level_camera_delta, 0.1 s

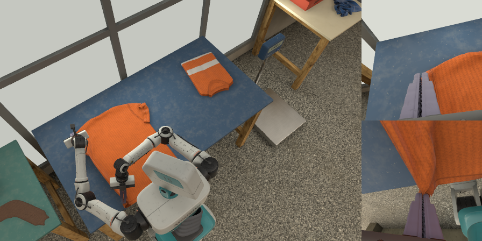R -279 1606 381, -3 87 -48, 98 13 16, 2. L -615 1541 756, -46 72 52, 80 8 59, 2. Base. Camera 1684, 2 87 49, 100 -3 0

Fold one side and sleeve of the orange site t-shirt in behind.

R509496507502495502499 L520491516500500502498 B500500500
